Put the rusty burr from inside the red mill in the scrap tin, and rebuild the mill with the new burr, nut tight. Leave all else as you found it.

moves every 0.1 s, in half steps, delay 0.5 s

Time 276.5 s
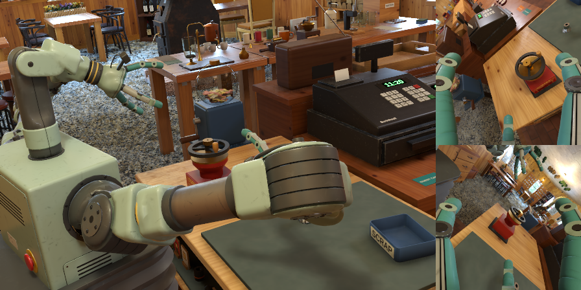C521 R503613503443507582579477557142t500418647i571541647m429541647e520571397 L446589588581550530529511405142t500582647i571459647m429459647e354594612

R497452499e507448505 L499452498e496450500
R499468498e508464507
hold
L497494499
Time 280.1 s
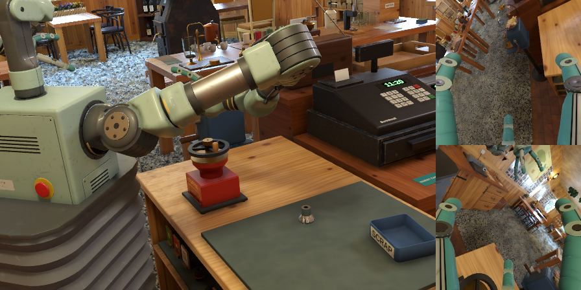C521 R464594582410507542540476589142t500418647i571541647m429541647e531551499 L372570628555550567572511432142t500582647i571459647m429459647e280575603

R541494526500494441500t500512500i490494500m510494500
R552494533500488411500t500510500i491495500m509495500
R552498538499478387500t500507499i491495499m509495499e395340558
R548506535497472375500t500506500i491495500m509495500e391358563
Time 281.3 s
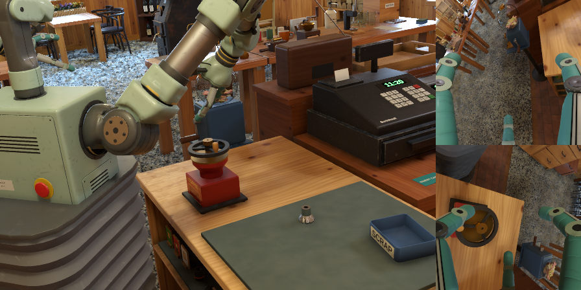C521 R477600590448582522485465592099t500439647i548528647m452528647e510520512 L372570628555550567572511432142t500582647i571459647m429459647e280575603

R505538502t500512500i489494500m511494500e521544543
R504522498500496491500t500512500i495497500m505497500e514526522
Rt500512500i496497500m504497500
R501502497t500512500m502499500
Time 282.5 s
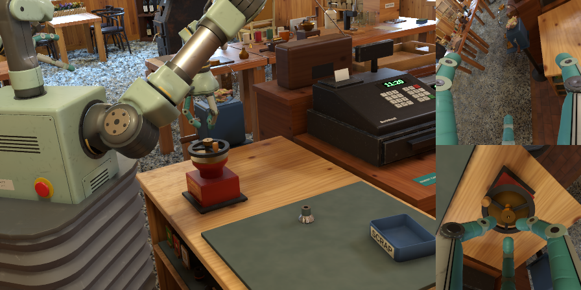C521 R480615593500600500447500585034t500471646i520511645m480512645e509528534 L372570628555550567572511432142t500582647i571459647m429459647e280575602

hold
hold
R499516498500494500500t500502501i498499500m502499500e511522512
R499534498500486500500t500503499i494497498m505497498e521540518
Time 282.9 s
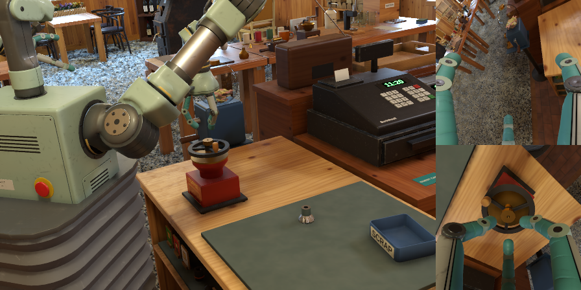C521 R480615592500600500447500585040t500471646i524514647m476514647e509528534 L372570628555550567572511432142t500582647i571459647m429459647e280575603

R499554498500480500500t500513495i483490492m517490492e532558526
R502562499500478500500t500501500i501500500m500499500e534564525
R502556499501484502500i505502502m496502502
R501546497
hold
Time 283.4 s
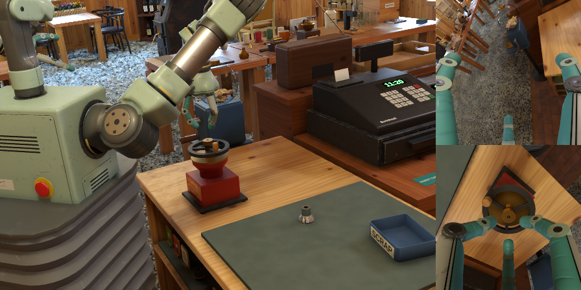C521 R481615592500600500447500585040t500472646i524514647m476514647e510528534 L372570628555550567572511432142t500582647i571459647m429459647e280575603

R498512496500498500500
hold
hold
hold
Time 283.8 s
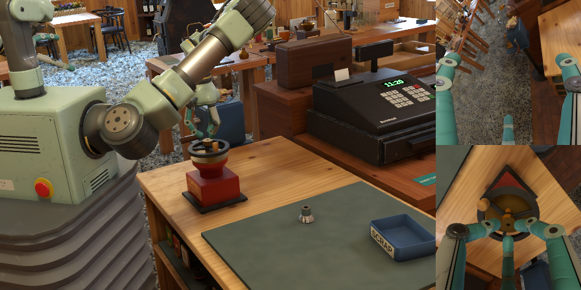C521 R481624593500600500439500579028t500476646i519511645m482510645e514537537 L372570629555550567572511432142t500582647i571459647m429459647e280575603

Rt500504500i496498500m503498500
Rt500505500m504498500
Rt500505500i496498500m504498500
Rt500505500i496498500m504498500
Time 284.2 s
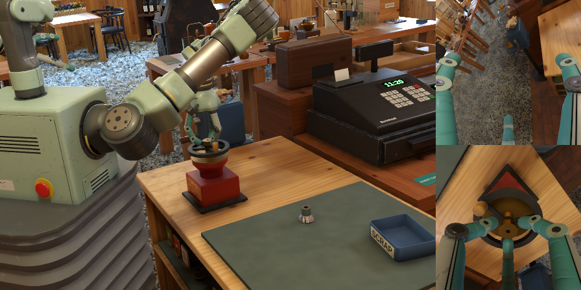C521 R480628592500600500437500578035t500474647i522512646m478512646e515539538 L372570628555550567572511432142t500582647i571459647m429459647e280575603

Rt500500499i496498500m500501500
Rt500499500i495498500
Rt500505498i495497497m507496497
Rt500513496i487493493m515491493
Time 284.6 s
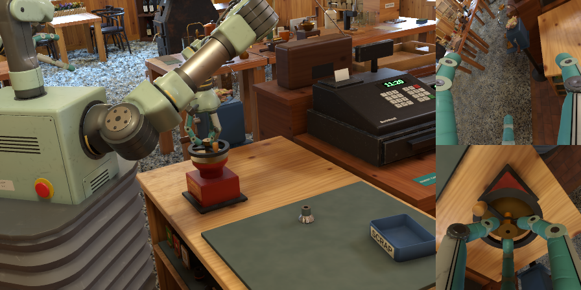C521 R480628593500600500437500578029t500478647i520511647m480511647e515539539 L372570629555550567572511432142t500582647i571459647m429459647e280575603

R501498497500498500500t500515494i484491491m518489491
R501498497500484500500
R501498497500468500500
R501498497502450499500i485491491
R501498497502434499500i485490491
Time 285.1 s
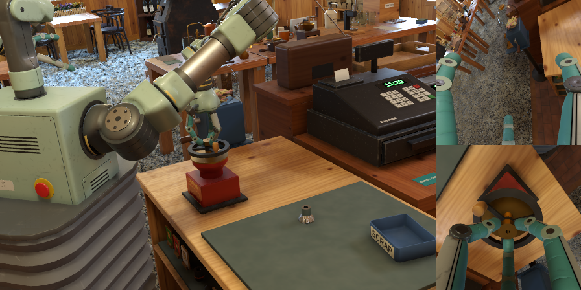C521 R480628592500600500437500578025t500479647i517509647m481511647e515539539 L372570628555550567572511432142t500582647i571459647m429459647e280575603

R501498497500418500500t500514494i486488491m518491491e504506503
R502496499500404500500t500516493i485486490m522492489
R502496499500386500500t500518491i484482488m525493487
R502496499501368502500i485479487m527495486
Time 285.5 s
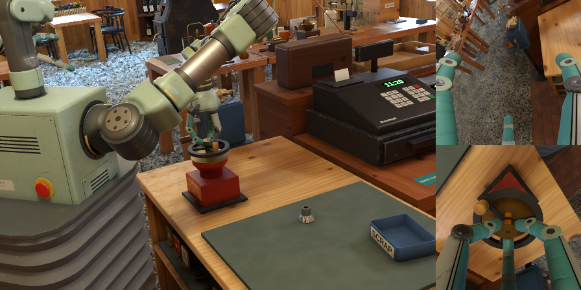C521 R480628592500600499430500572023t500481646i515510646m482510646e515539539 L372570628555550567572511432142t500582647i571459647m429459647e280575603

R500496500501354502500i487477487e504506503
R500496500501346502500i487477487m527496486
R501496497500344500500t500518491m524493487
R502496495500344500500i481483487m520490489e503506501
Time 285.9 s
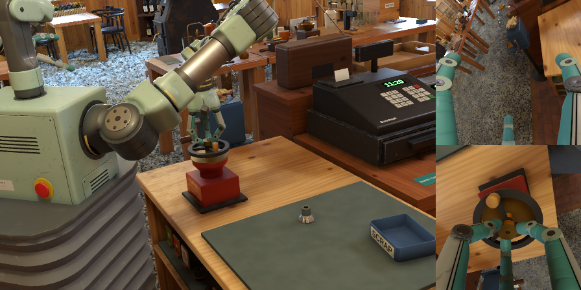C521 R480628592500600499407501537023t500481646i512515645m480506646e515539539 L372570628555550567572511432142t500582647i571459647m429459647e280575603

R502496495500344500500
R503496494500344500500i479485487m516488490
R504496495500344500500
R503498496500344500500i478484486e504506503
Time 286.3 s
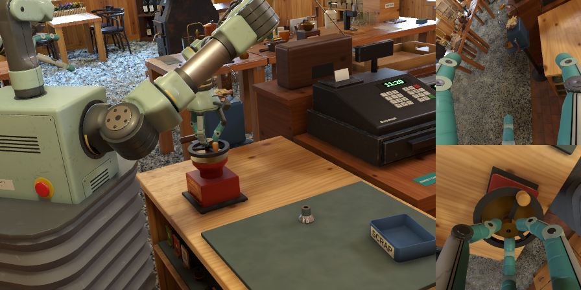C521 R480628593500600500407500464022t500481646i518510646m487512645e516540539 L372570629555550567572511432142t500582647i571459647m429459647e280575603

R503498496501344502500
R504498498501344502500
R504496498501344502500
R504496498500346500500e501504502
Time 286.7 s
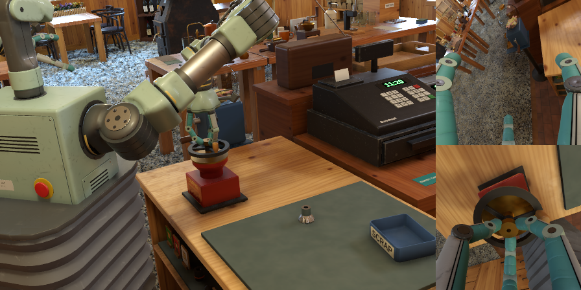C521 R480628593500600500463500407022t500481646i518510646m487512645e516540539 L372570628555550567572511432142t500582647i571459647m429459647e280575603

R502496499500346500500t501519490m517488489
R502498499500344500500
R500498500500344500500
R500496500501344502500e502504504
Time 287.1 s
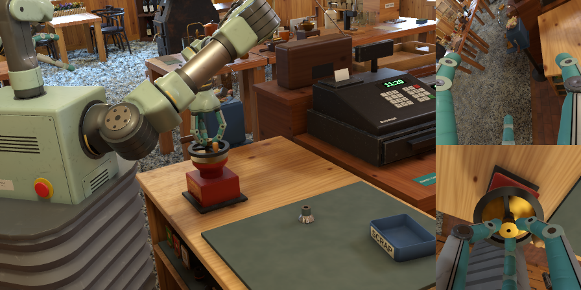C521 R480628592500600500551500414022t500481646i518510646m487511645e516540538 L372570628555550567572511432142t500582647i571459647m429459647e280575603

R500496500501344502500
R500496500501344502500t501519490m516487489
R497498499500344500500e502504504
R497496499502344499500
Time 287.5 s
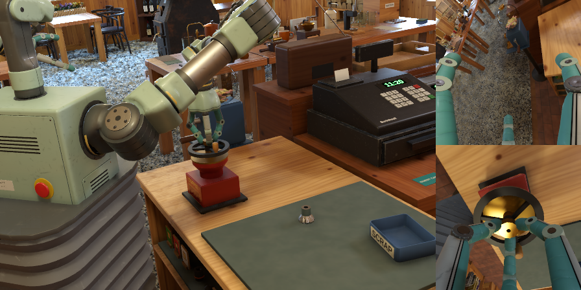C521 R481628592500600499598500478022t500481646i518510646m486511645e516541538 L372570628555550567572511432142t500582647i571459647m429459647e281575603

R497496499500344500500
R496496497500348500500t501519490i479483486m516488490
R496498497500364500500t501519490e500504504
R496498497500388500500t501520490
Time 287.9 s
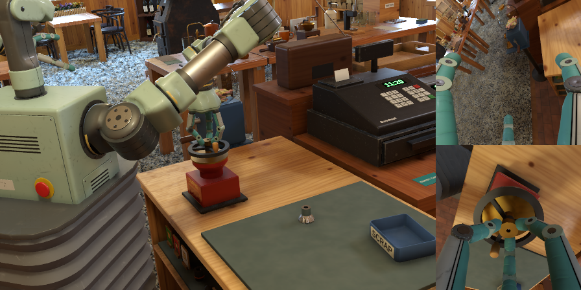C521 R481628592500600500588500547022t500481646i517510646m486511645e517541538 L372570628555550567572511432142t500582647i571459647m429459647e280575603

R498498496500426500500t501520490m515488491
Rt501520490
Rt501520490
R497498495t501515493i486487491m508492495
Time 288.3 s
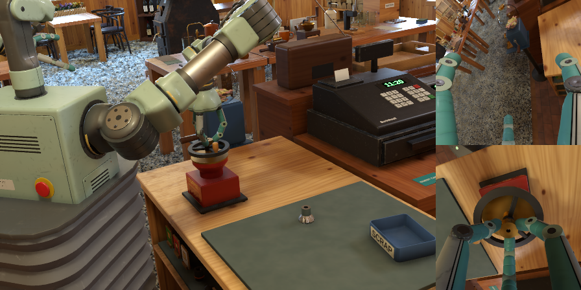C521 R481628593500600500527500596022t500481646i517510646m486511646e517541538 L372570629555550567572511432142t500582647i571459647m429459647e280575603

Rt501516492i484485490m511491494
Rt501519490i480483487m513490492
R498496496t501515493i484487490m511492494
R498494496500504500500t500505498i494495497m504497498
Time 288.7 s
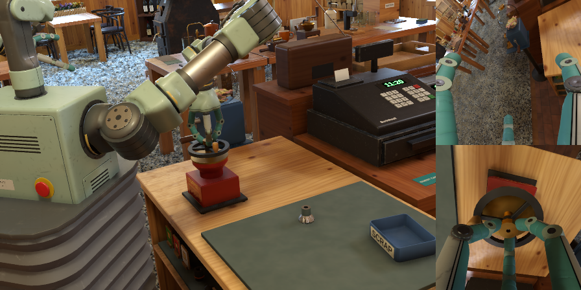C521 R481628593500600500486500599022t500481646i517510646m486510646e517541538 L372570628555550567572511432142t500582647i571459647m429459647e280575603

R498492496500518500500t500499500i501500500m499500500
R498490496500558500500t500498500i502501500m498501500
R498490496500600500500t500497500i503501500m497501500e498498501
R500492496500634500500t500497500i503501500m498501500e499502503
R501494497500650500500i502501500e501504502
R501496497500656500500
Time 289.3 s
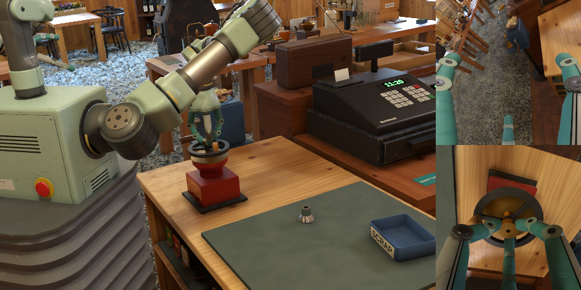C521 R481628593500600500486500599023t500480646i517511646m485511646e517541538 L372570629555550567572511432142t500582647i571459647m429459647e280575603

R501498497500658500500m498500500
R501498497500660500500t500499500i501500500
R501498497500660500500e499500503
R499498498500660500500m498500500
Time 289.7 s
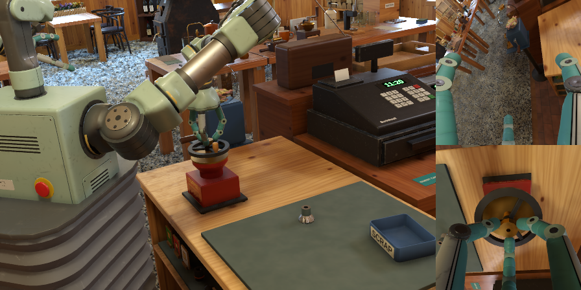C521 R480626592500600500526500597030t500477647i520512646m481513646e516540538 L372570628555550567572511432142t500582647i571459647m429459647e280575603

R499498498500660500500e502504504
R501498497502660499500
R501498497502660499500
R501498497500660500500e499500503
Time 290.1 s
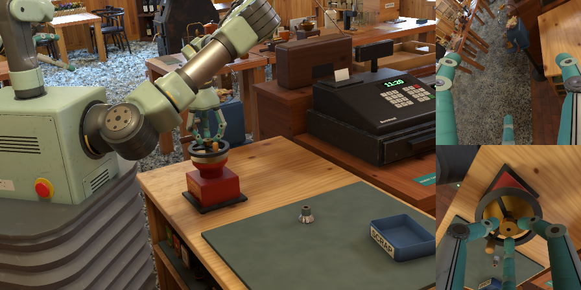C521 R481626592500600500588500547032t500476647i521512646m480513646e516540538 L372570629555550567572511432142t500582647i571459647m429459647e280575603

R500498496500660500500
R500498496500660500500e500504504
R501498497500660500500
R499498498500660500500
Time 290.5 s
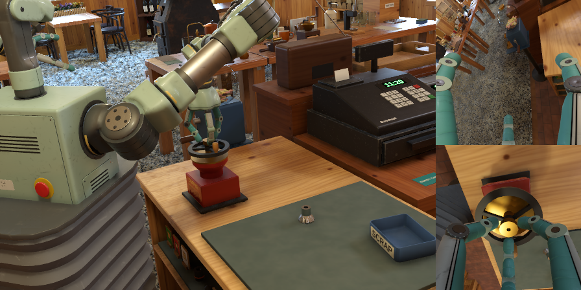C521 R480626593500600500594500465034t500475647i521512647m478513646e516540538 L372570628555550567572511432142t500582647i571459647m429459647e280575603

R499498498500660500500e497500506
R499498498500660500500
R501498497500660500500
R501498497500660500500e496500505
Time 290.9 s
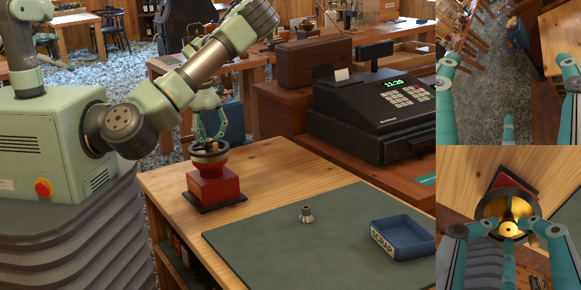C521 R481626592500600500537500407034t500475647i521512647m478513647e516539538 L372570628555550567572511432142t500582647i571459647m429459647e280575603

R501498497500660500500
R501498497500660500500
R501498497500662500500e497500506
R501500497500662500500
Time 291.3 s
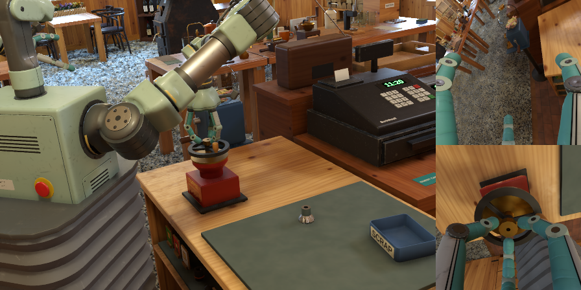C521 R480626593500600500455500411034t500475647i522512647m478513647e516539538 L372570628555550567572511432142t500582647i571459647m429459647e280575603

R498500496500658500500
R500504496500638500500
R498506496500614500500e498504508
R501506497500576500500
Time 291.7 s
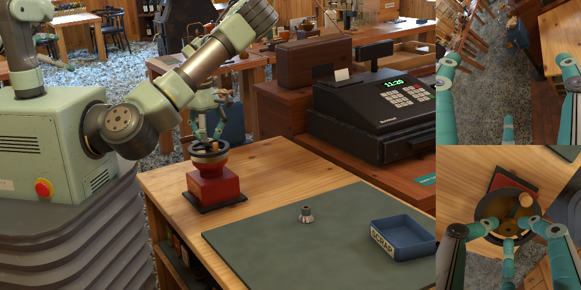C521 R481626593500600500401500484034t500475647i522512647m478513647e515538538 L372570628555550567572511432142t500582647i571459647m429459647e280575603

hold
hold
hold
hold
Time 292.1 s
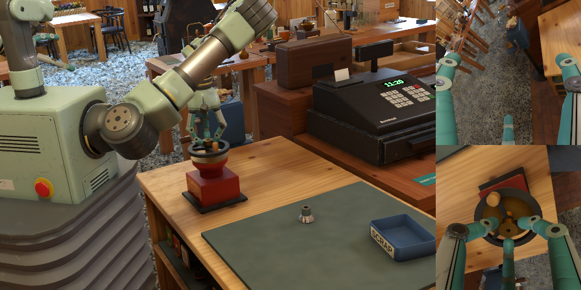C521 R481627592500600500415500553034t500475647i522512647m478513647e514537538 L372570628555550567572511432142t500582647i571459647m429459647e280575603

hold
R499498498500496500500t500505500i496498500m503498500
R499498498500494500500m504497500
R499498498500488500500t500505500i496498500
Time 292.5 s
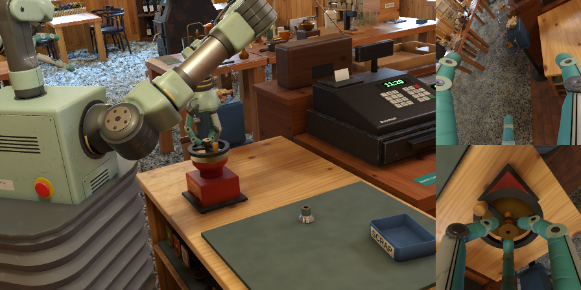C521 R481628592500600500437500577034t500475647i522512647m478513647e515538539 L372570629555550567572511432142t500582647i571459647m429459647e280575603

R501498497500482500500t500501500i496498500m504497500
R501498497500464500500i496498500m501500500
R501498497500442500500t500504498i496498498m504498498
R500498496500408500500t500510496i491494495m511495495
R501498497500376500500t500511496i489492494m513493494e504508503
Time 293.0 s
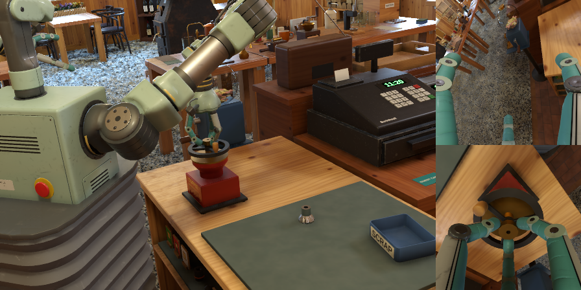C521 R481628592500600500436500577029t500478647i519511647m480512647e514538539 L372570628555550567572511432142t500582647i571459647m429459647e280575603

R501496497500354500500i490491494m512494494
R501496497500342500500
R501496497501338502500e504508503
R499496498501336502500
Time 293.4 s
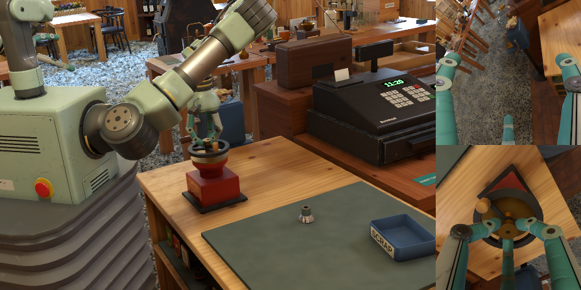C521 R481628593500600500425500566026t500479647i517511647m481510647e514538539 L372570628555550567572511432142t500582647i571459647m429459647e280575603

R501496497501336502500t500510495i489490493m513493493
R501496497500336500500t500512495i487489492m514492493e504508503
R500496496500334500500t500513494i486488491m516491492
R498496496500334500500
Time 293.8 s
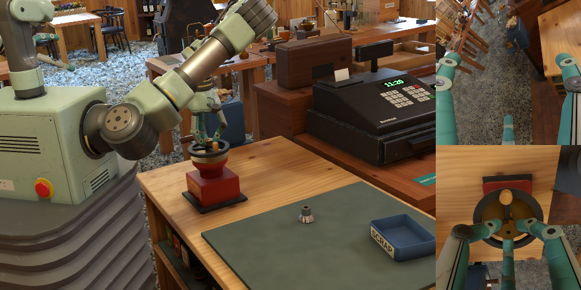C521 R481628592500600500400500504024t500481647i516511646m482510646e515538539 L372570629555550567572511432142t500582647i571459647m429459647e280575603

R499494498500334500500t500512495i488489493m514492493
R501494497501336502500t500513494i486488491m515492492e504506503
R501494497501336502500
R501496497501336502500i486487491
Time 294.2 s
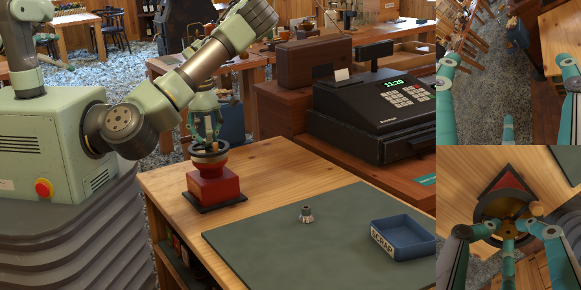C521 R481628592500600500432500427023t500481646i516511646m482510646e515539538 L372570628555550567572511432142t500582647i571459647m429459647e280575603

R499494498500336500500e502506504
R499494498502334499500
R499494498500334500500
R499494498501334502500
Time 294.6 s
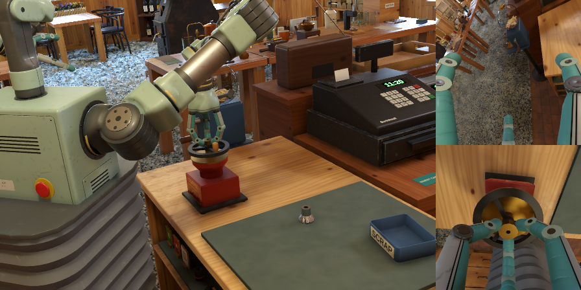C521 R481628592500600499512499401023t500481647i516511646m483510646e515539539 L372570629555550567572511432142t500582647i571459647m429459647e280575603

R498494496500336500500e502504504
R498494496500336500500
R498494496500336500500
R498494496500336500500
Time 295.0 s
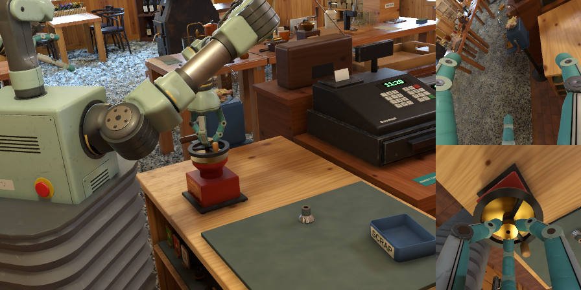C521 R481628592500600500583500444023t500481646i516510646m483510646e516540538 L372570628555550567572511432142t500582647i571459647m429459647e280575603

R498494496500336500500e501504502
R498494496500338500500
R498494496500356500500
R500494496500382500500
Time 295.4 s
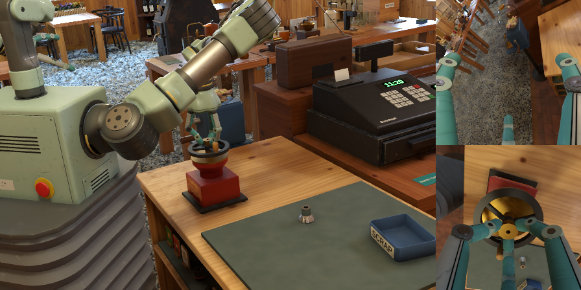C521 R481628592500600500596500527023t500481646i516510646m483510646e516540538 L372570629555550567572511432142t500582647i571459647m429459647e280575603

R500494496500422500500
R500494496500456500500
Ri487486491m515490492
hold
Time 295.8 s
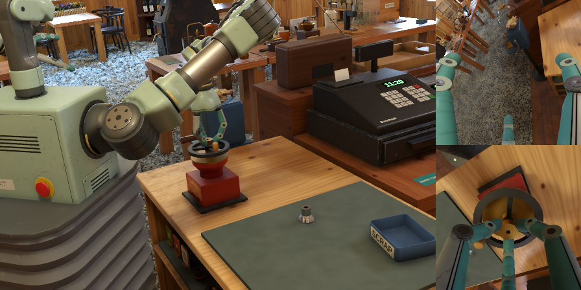C521 R481628593500600500542500591023t500481646i516510646m483510646e516541538 L372570629555550567572511432142t500582647i571459647m429459647e280575602

hold
hold
R498492496500506500500t500510496i489490494m511493495
R498490496500520500500t500503498i496496498m504498498
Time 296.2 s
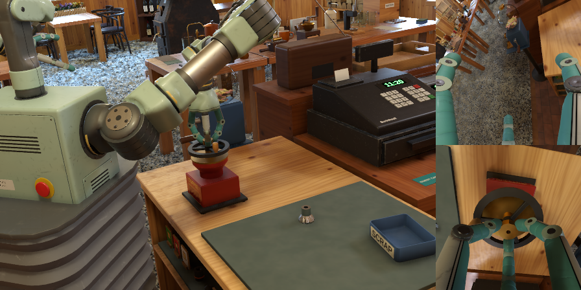C521 R481628593500600500492500600023t500481646i516510646m483510646e516540538 L372570629555550567572511432142t500582647i571459647m429459647e280575603

R498490496500558500500t500499500i501500500m499500500e501502502
R500488496500600500500t500498500i502501500m498501500e501502502
R500490496500632500500t500497500i502502500m497501500e501502502
R501494497500650500500t500497500i502502500e499502503
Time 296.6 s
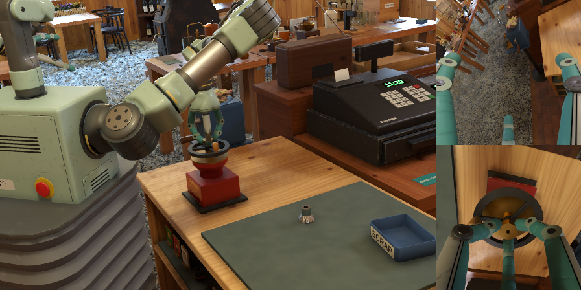C521 R481628593500600500489500599023t500481647i517510646m483510646e516540538 L372570629555550567572511432142t500582647i571459647m429459647e280575603

R502498499500656500500
R502500499500658500500i501501499
R501500497500658500500e497500504
R499498498500658500500i501500500
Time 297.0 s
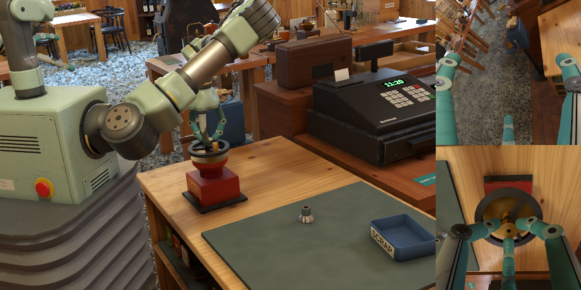C521 R480626592500600500520500598028t500478647i519511647m481512647e516540538 L372570628555550567572511432142t500582647i571459647m429459647e280575603

R498498496500658500500t500499500m499500500e500502504
R501498497500660500500
R501498497500660500500
R501498497499660498500e497500504
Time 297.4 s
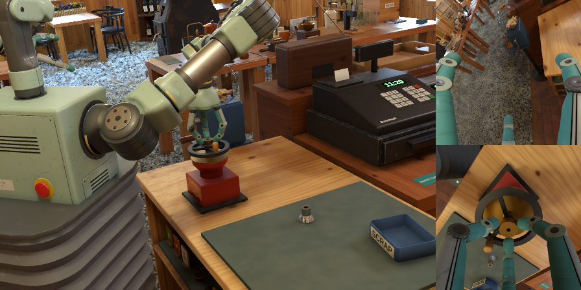C521 R481626592500600500585500553032t500476647i520512646m479513647e516540538 L372570629555550567572511432142t500582647i571459647m429459647e280575603

R501498497499658498500
R499498498499658498500
R501498497500658500500e497500504
R501498497502660499500
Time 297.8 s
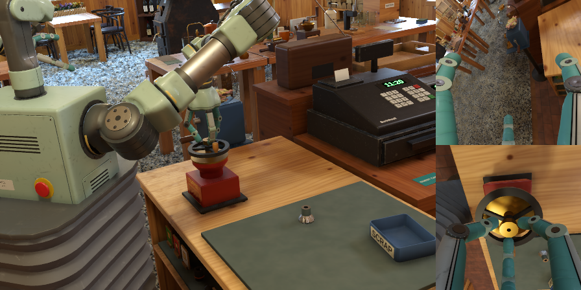C521 R480626592499600500596500473034t500475647i521512647m479513647e516539538 L372570628555550567572511432142t500582647i571459647m429459647e280575603

R500498496500660500500e499500503
R500498496500660500500
R498498496500658500500e498500505
R499498498500658500500
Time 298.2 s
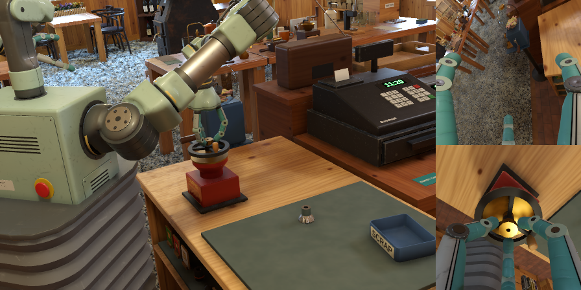C521 R481626593500600500545500410034t500475647i521512647m478513647e515539538 L372570629555550567572511432142t500582647i571459647m429459647e280575603

R499498498500658500500
R501498497500660500500e496498505
R501498497500660500500
R501498497500660500500
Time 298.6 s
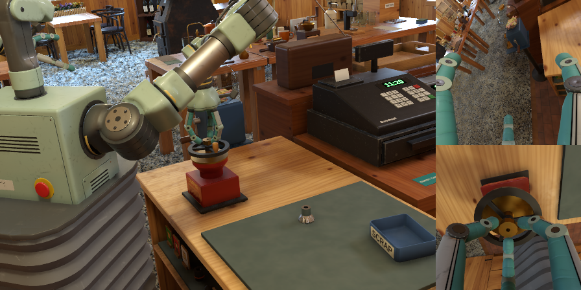C521 R481626592500600500454500411034t500475647i521512647m478513647e515538538 L372570628555550567572511432142t500582647i571459647m429459647e280575603

R501498497500658500500e495498507
R501500497500654500500
R501504497500638500500
R501508497500614500500
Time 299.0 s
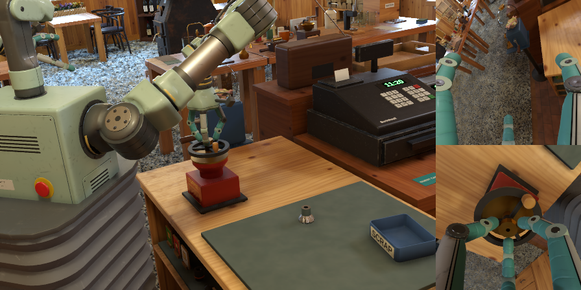C521 R480626592500600500406500465034t500475647i521512647m478513647e515537538 L372570629555550567572511432142t500582647i571459647m429459647e280575603

R499506498500576500500
hold
hold
R500498496
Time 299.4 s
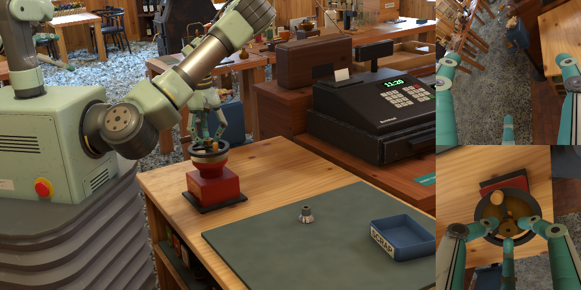C521 R481627593500600500411500545034t500475647i521512647m478513647e514537538 L372570628555550567572511432142t500582647i571459647m429459647e280575603

R500498496500502500500
hold
hold
R501498497500498500500t500505500i496498500m504498500
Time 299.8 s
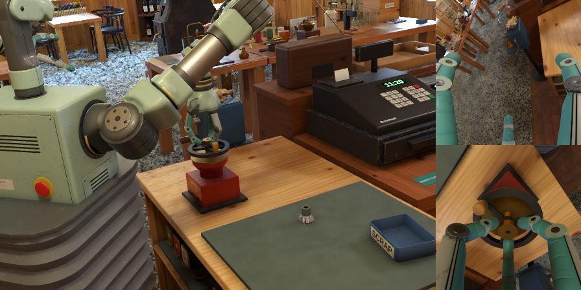C521 R480628593500600500436500577034t500475647i521512647m478513647e513536539 L372570629555550567572511432142t500582647i571459647m429459647e280575603

R501498497500494500500t500506500m505497500
R501498497500488500500t500506500i496497500
R501498497500482500500t500501500i495497500e504510503
R501498497500464500500m501500499
R501498497500442500500t500507497i494497497m508496496
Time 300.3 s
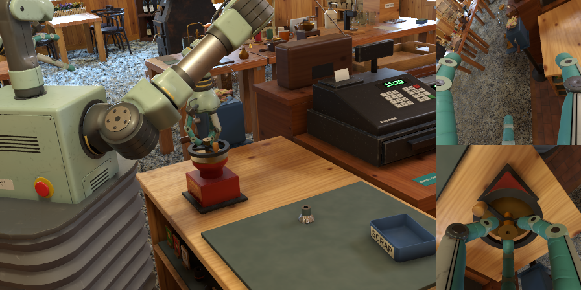C521 R480628592500600500437500578034t500475647i521512647m478513647e513536539 L372570628555550567572511432142t500582647i571459647m429459647e280575602

R501498497500406500500t500511495i490494494m513493494
R501498497500376500500t500511495i489492493m514493493
R499496498500354500500t500510496e506510503
R499496498500342500500m514494494
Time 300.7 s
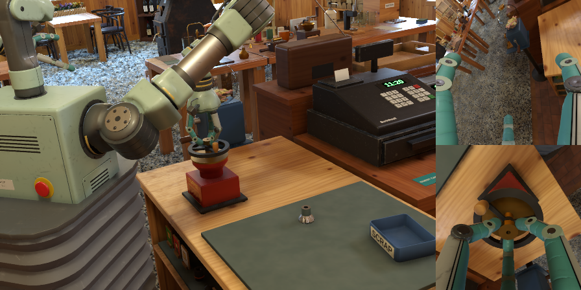C521 R481628592500600500432500574026t500479647i517510647m481511647e513536539 L372570628555550567572511432142t500582647i571459647m429459647e280575602

R499496498500338500500
R501496497500336500500
R500496496500336500500t500511495i488491493m515494493e505508502
R500496496501334502500t500512495i486490492m516493492
